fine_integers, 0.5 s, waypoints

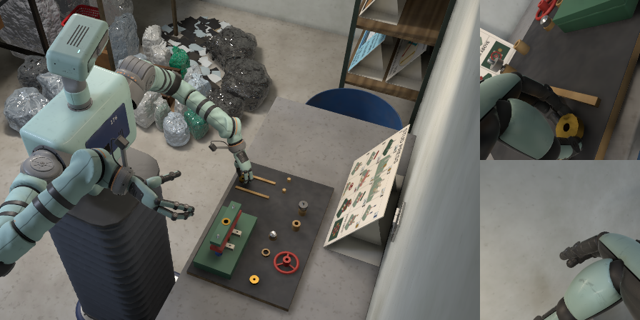R 463 -219 662, 65 71 -28, 71 -69 -9, 81, tips 13 -10 103, 18 89 104, 3 90 105. L 343 340 39, 0 -1 -100, -90 43 0, 22, tips 13 -22 104, 20 -57 105, 5 -57 105. Base. Camera 892 -830 1608, -29 60 -75, 90 44 1
46349,-21881,66184,-20196,-7732,-14462,8060,1260,-1035,10330,1784,8897,10428,338,8961,10529,34333,33952,3859,16738,-26542,70,2202,1267,-2212,10401,2001,-5682,10531,491,-5667,10504,0,0,0

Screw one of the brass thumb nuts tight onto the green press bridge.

46353,-21887,66181,-20191,-7726,-14460,8060,1258,-1031,10331,1784,8896,10429,337,8960,10529,35843,29170,12394,19671,-24436,104,681,1384,-3718,10008,1886,-4771,10331,546,-4894,10199,1,1,-1
